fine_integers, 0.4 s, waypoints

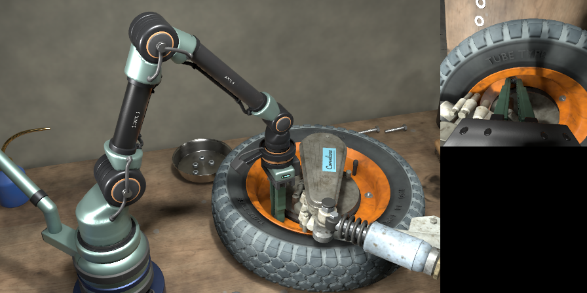R 296 -176 89, 0 0 -100, 60 80 0, 12. Camera -546 -686 971, 64 49 -58, 58 -82 -6
29637,-17572,8921,9867,29814,-4,1244

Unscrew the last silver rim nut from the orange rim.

29652,-17399,8924,-1018,31366,-11,775
